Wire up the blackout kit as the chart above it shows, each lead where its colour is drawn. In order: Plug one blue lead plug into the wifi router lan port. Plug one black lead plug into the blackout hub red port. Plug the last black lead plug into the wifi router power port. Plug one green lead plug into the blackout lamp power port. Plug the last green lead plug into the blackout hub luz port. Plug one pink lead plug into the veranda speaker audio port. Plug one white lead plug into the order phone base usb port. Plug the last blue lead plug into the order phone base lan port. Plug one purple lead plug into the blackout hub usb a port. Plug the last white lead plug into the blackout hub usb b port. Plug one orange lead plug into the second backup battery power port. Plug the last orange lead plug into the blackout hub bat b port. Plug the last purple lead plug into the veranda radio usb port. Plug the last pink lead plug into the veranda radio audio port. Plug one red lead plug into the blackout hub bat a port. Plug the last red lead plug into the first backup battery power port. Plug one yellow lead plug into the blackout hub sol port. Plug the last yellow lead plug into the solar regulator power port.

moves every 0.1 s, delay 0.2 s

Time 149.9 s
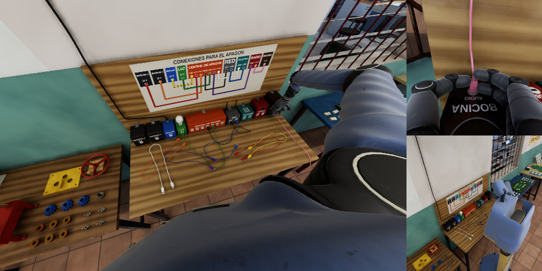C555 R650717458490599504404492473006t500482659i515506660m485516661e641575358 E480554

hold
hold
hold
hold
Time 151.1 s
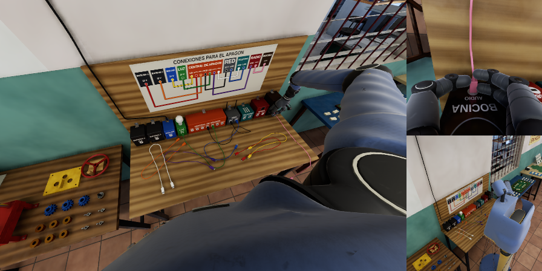C555 R650717458490599504404492473006t500482659i515506660m485516661e641575358 E480554

hold
hold
hold
hold
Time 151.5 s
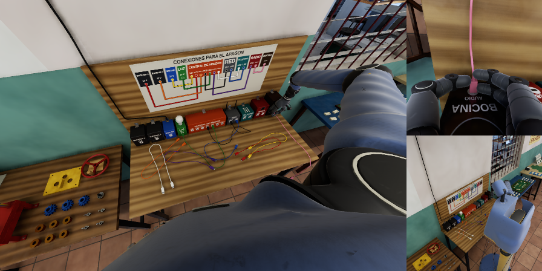C555 R650717458490599504404492473006t500482659i515506660m485516661e641575358 E480554

hold
hold
hold
hold
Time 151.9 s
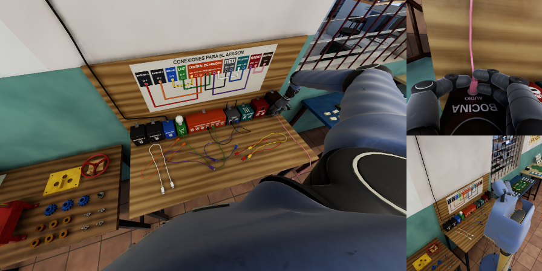C555 R650717458490599504404492473006t500482659i515506660m485516661e641575358 E480554

hold
hold
hold
hold
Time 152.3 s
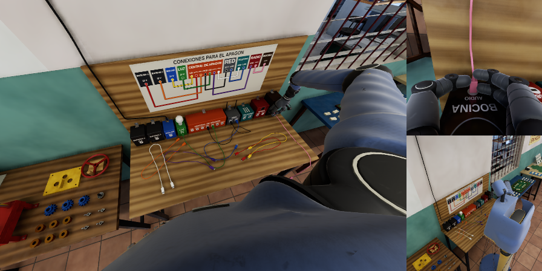C555 R650717458490599504404492473006t500482659i515506660m485516661e641575358 E480554

hold
hold
hold
hold
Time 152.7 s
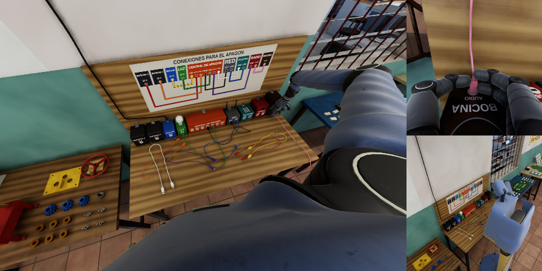C555 R650717458490599504404492473006t500482659i515506660m485516661e641575358 E480554

hold
hold
hold
hold
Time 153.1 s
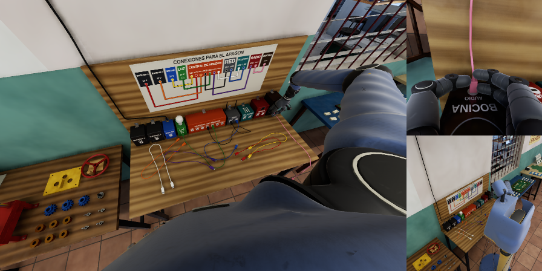C555 R650717458490599504404492473006t500482659i515506660m485516661e641575358 E480554

hold
hold
hold
hold
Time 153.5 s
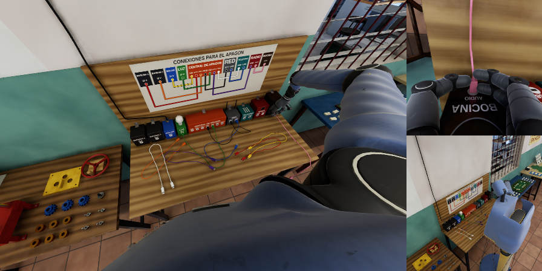C555 R650717458490599504404492473006t500482659i515506660m485516661e641575358 E480554

hold
hold
hold
hold
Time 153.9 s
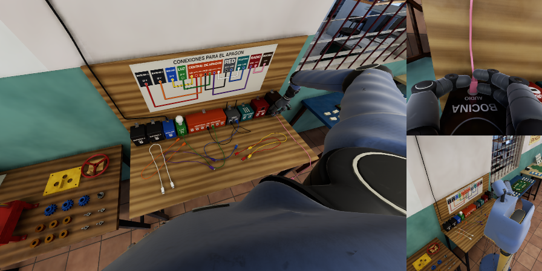C555 R650717458490599504404492473006t500482659i515506660m485516661e641575358 E480554

hold
hold
hold
hold
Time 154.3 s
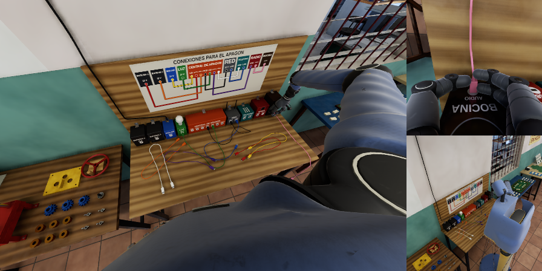C555 R650717458490599504404492473006t500482659i515506660m485516661e641575358 E480554

hold
hold
hold
hold
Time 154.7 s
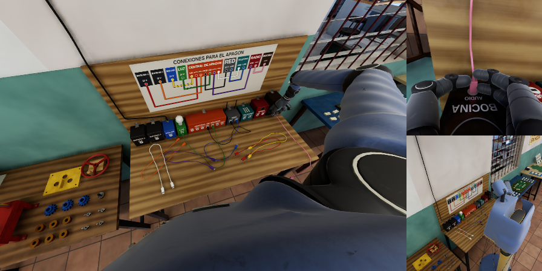C555 R650717458490599504404492473006t500482659i515506660m485516661e641575358 E480554

hold
hold
hold
hold
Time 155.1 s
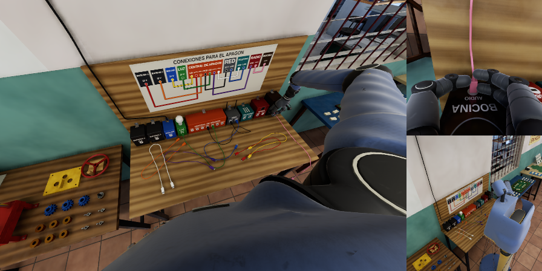C555 R650717458490599504404492473006t500482659i515506660m485516661e641575358 E480554

hold
hold
hold
hold
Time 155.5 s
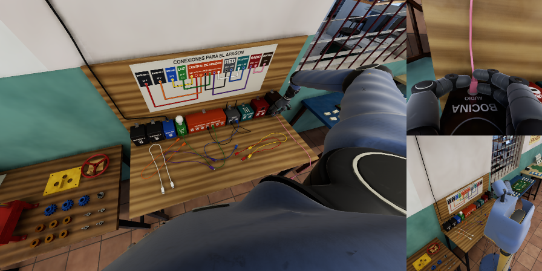C555 R650717458490599504404492473006t500482659i515506660m485516661e641575358 E480554

hold
hold
hold
hold
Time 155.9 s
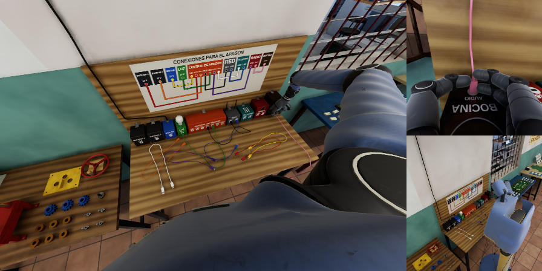C555 R650717458490599504404492473006t500482659i515506660m485516661e641575358 E480554

hold
hold
hold
hold
